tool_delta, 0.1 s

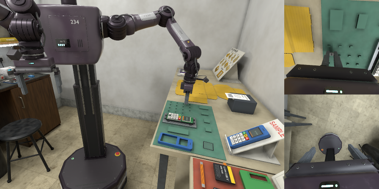R -370 218 525, 0 100 0, -99 0 -16, 110. L 276 396 821, 0 100 0, -33 0 -94, 13. Base. Camera 1276, 1 40 92, 100 -2 0

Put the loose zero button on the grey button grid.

R500500500500500500500 L494515487500500499497
